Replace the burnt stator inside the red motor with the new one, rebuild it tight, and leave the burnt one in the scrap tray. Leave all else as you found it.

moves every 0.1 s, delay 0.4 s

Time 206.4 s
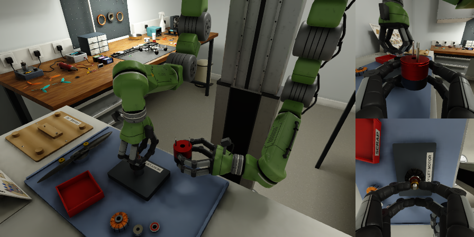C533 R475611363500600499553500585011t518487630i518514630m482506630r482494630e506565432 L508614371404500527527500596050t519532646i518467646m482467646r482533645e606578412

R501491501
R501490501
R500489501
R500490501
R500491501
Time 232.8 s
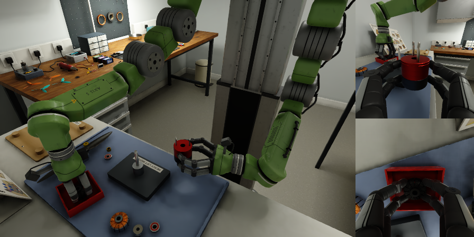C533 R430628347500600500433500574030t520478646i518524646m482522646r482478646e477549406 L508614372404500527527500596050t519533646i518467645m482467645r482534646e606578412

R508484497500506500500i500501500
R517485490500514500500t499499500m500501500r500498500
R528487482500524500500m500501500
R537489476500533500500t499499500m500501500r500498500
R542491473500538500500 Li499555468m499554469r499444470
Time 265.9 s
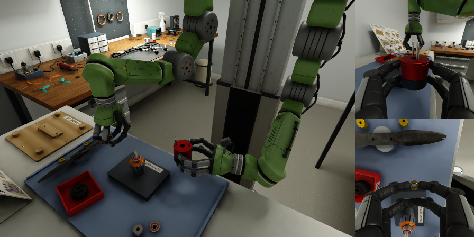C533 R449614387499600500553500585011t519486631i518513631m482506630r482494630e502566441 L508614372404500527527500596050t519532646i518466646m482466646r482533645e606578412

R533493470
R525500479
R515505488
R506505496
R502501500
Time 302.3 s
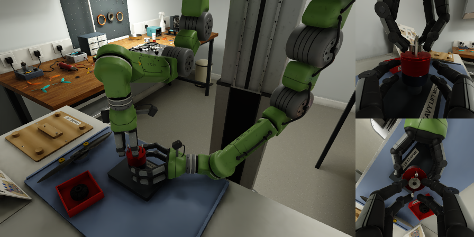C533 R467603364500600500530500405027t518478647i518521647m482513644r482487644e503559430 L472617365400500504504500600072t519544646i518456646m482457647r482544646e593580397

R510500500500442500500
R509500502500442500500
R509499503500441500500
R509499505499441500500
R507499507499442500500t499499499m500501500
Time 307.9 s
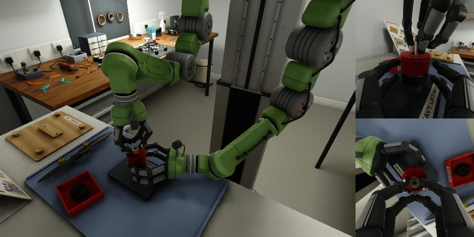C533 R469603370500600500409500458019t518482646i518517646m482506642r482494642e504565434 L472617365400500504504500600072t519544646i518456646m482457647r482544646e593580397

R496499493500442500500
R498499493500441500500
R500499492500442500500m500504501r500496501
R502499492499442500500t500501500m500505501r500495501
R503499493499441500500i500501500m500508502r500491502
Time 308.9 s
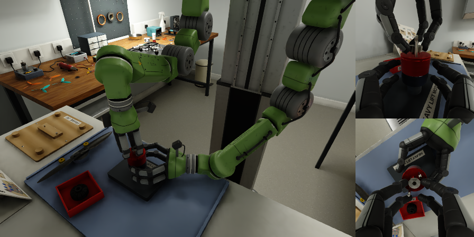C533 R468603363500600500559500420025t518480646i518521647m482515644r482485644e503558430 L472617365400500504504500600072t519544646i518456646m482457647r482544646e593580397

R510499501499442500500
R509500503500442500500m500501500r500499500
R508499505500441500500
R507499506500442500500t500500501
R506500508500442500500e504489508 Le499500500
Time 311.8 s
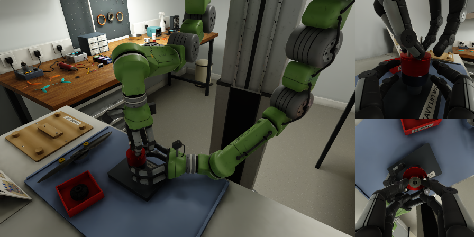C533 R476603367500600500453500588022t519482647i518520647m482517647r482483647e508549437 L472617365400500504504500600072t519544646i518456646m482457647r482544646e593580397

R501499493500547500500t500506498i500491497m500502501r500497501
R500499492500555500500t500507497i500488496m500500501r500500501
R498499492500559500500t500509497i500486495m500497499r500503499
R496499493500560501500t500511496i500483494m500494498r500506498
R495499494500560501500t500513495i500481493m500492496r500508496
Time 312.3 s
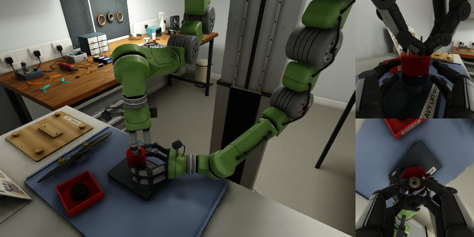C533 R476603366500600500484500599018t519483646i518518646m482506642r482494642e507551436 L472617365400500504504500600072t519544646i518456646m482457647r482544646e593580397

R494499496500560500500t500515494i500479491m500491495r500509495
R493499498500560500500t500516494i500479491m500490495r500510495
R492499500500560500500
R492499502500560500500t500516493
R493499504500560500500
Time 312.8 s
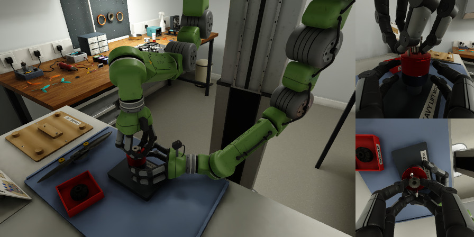C533 R474603362500600500579500561019t518482646i518517646m482506642r482493643e505556431 L472617365400500504504500600072t519544646i518456646m482457647r482544646e593580397

R494499506500560500500t500513495i500483493m500494497r500506497
R495499507500560500500t501515494i499480492m500492496r500508496
R497499508500560500500t501516493i499479491m500491495r500510495
R499499509500560500500i499479491e500504504
R501499510500560500500i499479491e501501505
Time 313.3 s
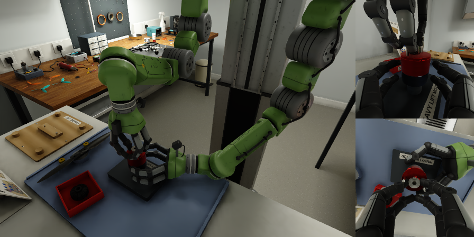C533 R469603361500600500590500456018t518482646i518517646m482505642r482494642e503560428 L472617365400500504504500600072t519544646i518456646m482457647r482544646e593580397

R503499510500560500500e503500506
R505499509500560500500e503501506
R507499508500560500500e504501505
R508499507500557500500e504501506
R508499505500550500500
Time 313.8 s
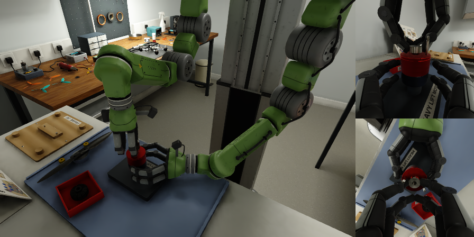C533 R467603365500600500511500401018t518483646i518517646m482505642r482494642e502564430 L472617365400500504504500600072t519544646i518456646m482457647r482544646e593580397

R506499503500530500500
R503499501500511500500t500515494i499478491m500491496
R502499500i499478491
Ri499478491
Rt501511496i499483494m500493497r500507497
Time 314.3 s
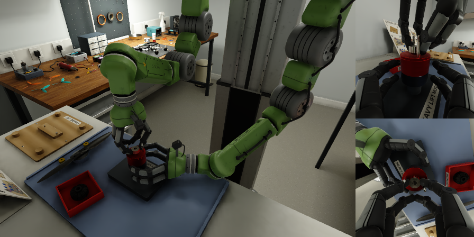C533 R469603369500600500413500450018t518483646i518517646m482505642r482494642e504565434 L472617365400500504504500600072t519544646i518456646m482457647r482544646e593579397

R501499500500498500500t500504499i500494498m500498499r500502499
R501499500500496500500t500499500i500501500m500501500r500499500
R500499499500487500500t500499500m500501500r500499500
R498499498500474500500t500498500i500501500m500502500r500498500
R496499496500459500500t500498500i500501500m500502500r500498500
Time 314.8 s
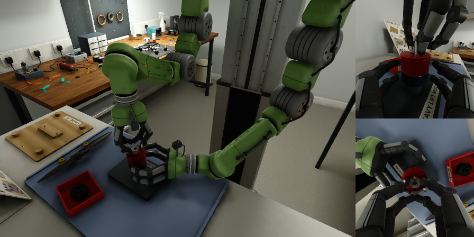C533 R470603370500600500409500459018t518483646i518518646m482506642r482494642e505565434 L472617365400500504504500600072t519544646i518456646m482457647r482544646e593579397

R496500495500448500500t500498500i500502500m500502500r500498500
R496500494500443500500
R498499493500442500500i500500499m500506502r500494502
R500498492500442500500m500509503r500492503
R502499492500442500500i500499500m500510503r500491503e499487496 Le499501500
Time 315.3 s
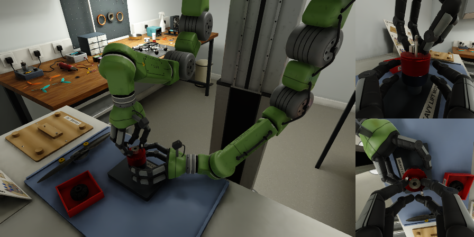C533 R468603368500600500438500421024t518480647i518520647m482508642r482491643e504563433 L472617365400500504504500600072t519544646i518456646m482457647r482544646e593579397

R504499492499442500500i500501500m500507502r500493502
R506499493499442500500m500505501
R506499495500442500500i500501500m500503501r500497501
R508499496500442500500
R509499497500442500500
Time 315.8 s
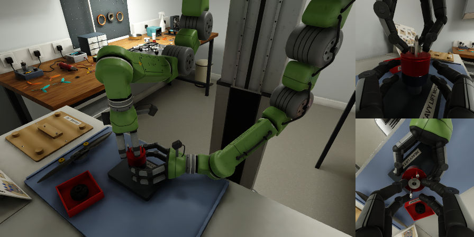C533 R468603364500600501540501409026t518479646i518521646m482517645r482483645e503558430 L472617365400500504504500600072t519544646i518456646m482457647r482544646e593580397

R510500499500441500500
R510500501499442500500
R509499503499442500500
R508499505500442500500i500499501e504489507 Le499500501
R508500506500441500500
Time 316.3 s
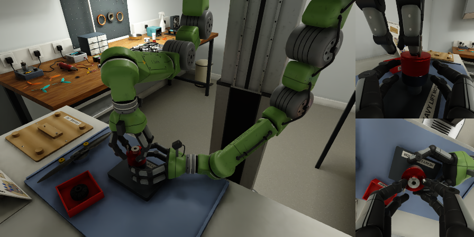C533 R471603361500600501600500493027t518479647i518522646m482521646r482479647e504553429 L472617365400500504504500600072t519544646i518456646m482457647r482544646e593580397

R506499507500441500500
R504499508500442500500
R503500509500442500500t501499500e503500508
R501499509500443500500i500498499e502503507
R500499508500453500500e501504505
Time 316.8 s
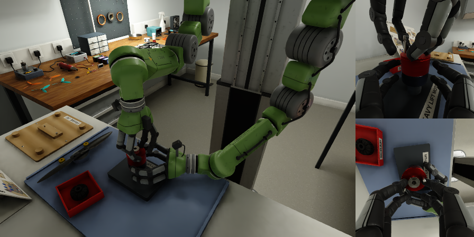C533 R475603363500600500561500579027t518479647i518522647m482521646r482479647e506549433 L472617365400500504504500600072t519544646i518456646m482457647r482544646e593580397

R499499505500467500500e501504503
R500500503500482500500t499500500 Le498498499
hold
R501500501500499500500
hold
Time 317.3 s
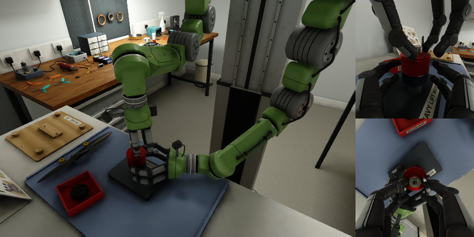C533 R476603367500600500460500592027t519478646i518522647m482521646r482479647e508548437 L472617365400500504504500600072t519544646i518456646m482457647r482544646e593580397

Rt500502500i500496499m500498500r500503500
R501499500500501500500t500505500i500495500m500495500r500505500
R501499500500502500500
R500499501500502500500t500505500i500499500m500495500r500504500
R501499500500503500500t500502499i500495498m500497499r500503499
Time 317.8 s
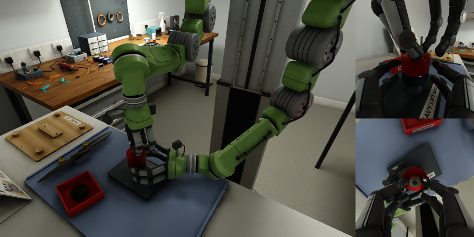C533 R476603368500600500451500587027t519478646i518521647m482521646r482479647e508548437 L472617365400500504504500600072t519544646i518456646m482457647r482544646e593580397

R501500500500505500500t500508497i500487495m500490496r500511496
R501500500500509500500t500514494i500478491m500482492r500519492
R502499498500522500500t500516493i500476490m500481491r500519491
R502499495500535500500t500517493i500476490r500514493
R501499493500547501500r500512494
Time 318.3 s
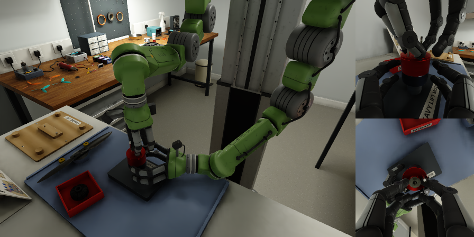C533 R476603367500600500454500589022t519482647i518520647m482515646r482484646e508548437 L472617365400500504504500600072t519544646i518456646m482457647r482544646e593580397

R500499492500555501500m500488495
R498499492500559500500
R496499493500560500500
R494499495500560500500
R493499496500560501500
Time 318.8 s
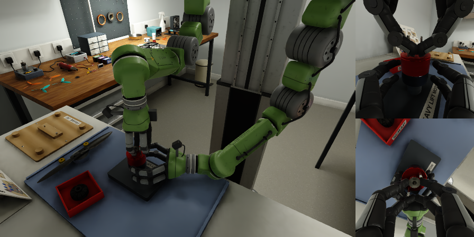C533 R476603365500600500513500599018t519483646i518517646m482506642r482495642e507551435 L472617365400500504504500600072t519544646i518456646m482457647r482544646e593580397

R492499498500560501500
R492499500500560500500
R492499502500560500500
R493499504500560500500
R494499506500560500500
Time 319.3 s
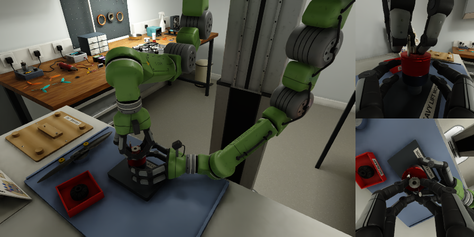C533 R473603361500600500595500532018t519483646i518517646m482506643r482495643e505556430 L472617365400500504504500600072t519544646i518456646m482457647r482544646e593580397

R495499507500560500500
R496499509500560500500
R498499510500560500500
R500499510500560500500e501505505
R502499510501560500500e503501505
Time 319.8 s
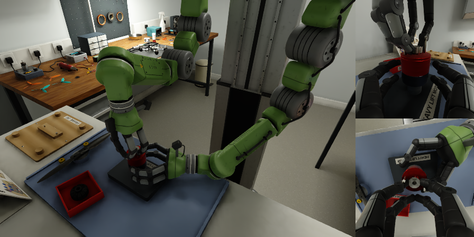C533 R468603362500600500570500429018t518483646i518517646m482506643r482495643e502561428 L472617365400500504504500600072t519544646i518456646m482457647r482544646e593580397

R505499509501560500500e504498506
R506499508500559500500e504497507 Le498499499
R507499507500556500500e504501505
R507499505500550500500e503504504
R505499503500531500500
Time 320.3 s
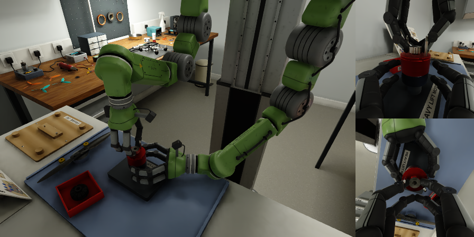C533 R467603367500600500467500406018t518483646i518517646m482506643r482495643e503564431 L472617365400500504504500600072t519544646i518456646m482457647r482544646e593579397

R503499501
R501499500500502500500
hold
Rt500513495i499482493m500491496r500509496
R501499500500499500500t500504499i500494498m500497499r500503499
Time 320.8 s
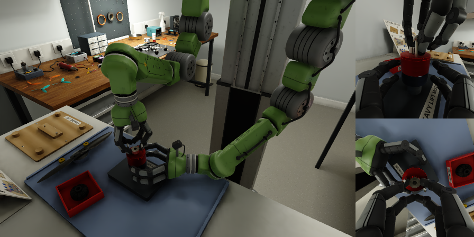C533 R470603370500600500410500457018t518483646i518517646m482506643r482495643e504565434 L472617365400500504504500600072t519544646i518456646m482457647r482544646e593580397

R501499500500496500500t500499500i500501500m500501500r500499500
R499499500500486500500t500499500i500501500m500501500r500499500
R498499498500475500500t500498500i500501500m500502500r500498500
R496499496500460500500t500498500i500502500m500502500r500498500
R496500495500448500500t500497500i500503500m500503500r500497500
R496500494500443500500
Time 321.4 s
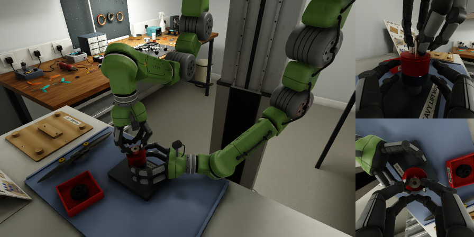C533 R469603369500600500411500454021t518482647i518519647m482507643r482493643e504565434 L472617365400500504504500600072t519544646i518456646m482457647r482544646e593580397

R498499493499442500500t500499499i500500499m500507501r500493501
R500499492499441500500t500501500m500508502r500492502
R502499492500441500500t500501500i500499500m500509503r500491503
R504499492500442500500
R505499493500442500500m500504501r500496501e501488497 Le498500500
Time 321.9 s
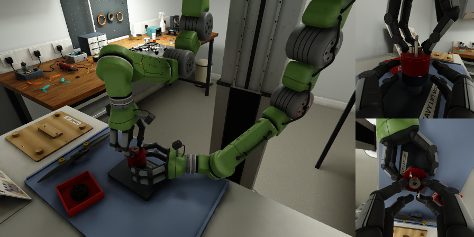C533 R467603366500600501476501403028t518478647i518522647m482510643r482490643e503561432 L472617365400500504504500600072t519544646i518456646m482457647r482544646e593580397

R507499494499442500500e502489499
R508499496499442500500m500502500r500498500e503491500 Le498499499
R509499498500442500500e503493501
R510500500500442500500e504492503 Le499500499
R510500501499441500500
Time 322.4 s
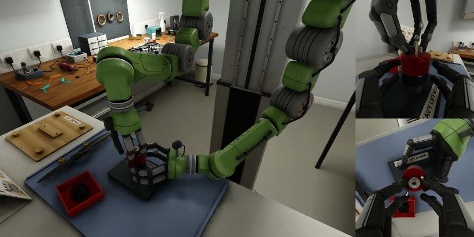C533 R469603362500600501575500434026t518479647i518521647m482520646r482480646e503556429 L472617365400500504504500600072t519544646i518456646m482457647r482544646e593580397

R509500503500441500500t500499500
R508499505500442500500
R507499507500442500500
R506499508500442500500
R504500509500441500500
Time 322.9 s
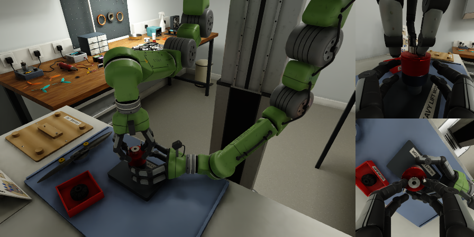C533 R473603361500600500597500525027t518479647i518522647m482521646r482479646e505551431 L472617365400500504504500600072t519544646i518456646m482457647r482544646e593579397

R502500509499441500500e503501508
R501499509500444500500e502503507
R500499508500454500500e501503505
R499500505500466500500t500501500e500501503
R500500503500481500500e500501501
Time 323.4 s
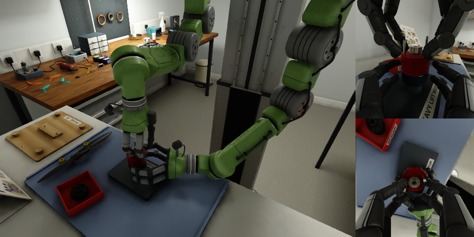C533 R476603365500600500512500599028t519478647i518522647m482521646r482479646e507548435 L472617365400500504504500600072t519544646i518456646m482457647r482544646e593579397

Ri500499499
hold
hold
R501499500500501500500t500505500i500495500m500496500r500504500
R501499500500502500500i500496500
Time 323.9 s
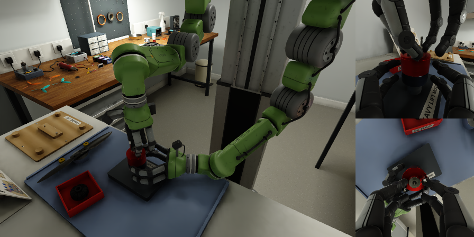C533 R475603368500600500451500587028t519478647i518522647m482521646r482479646e508549437 L472617365400500504504500600072t519544646i518456646m482457647r482544646e593580397

R501500500500503500500t500505500i500495500r500504500
R501500500500503500500t500501500i500495500m500496501r500504501
R501499500500505500500t500502499i500499499m500500501r500500501
R501499500500509500500t500508497i500490496m500492497r500508497
R501500498500521500500t500514495i500482493m500484493r500516493
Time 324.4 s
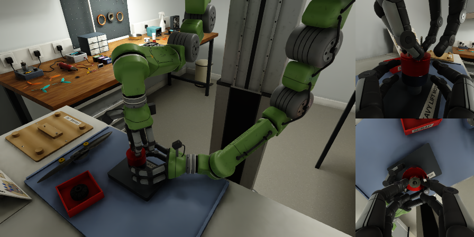C533 R476603367500600500453500588023t519481647i518520647m482518646r482482646e508549437 L472617365400500504504500600072t519544646i518456646m482457647r482544646e593580397

R501499495500535500500t500513495i500484494m500486494r500514494
R501499493500548500500t500508497i500491497m500498499r500502499
R500499493500556501500t500508497i500490497m500501501r500499501
R498499493500559501500t500510496i500487495m500498499r500502499
R496500493500560500500t500512496i500485495m500495498r500505498
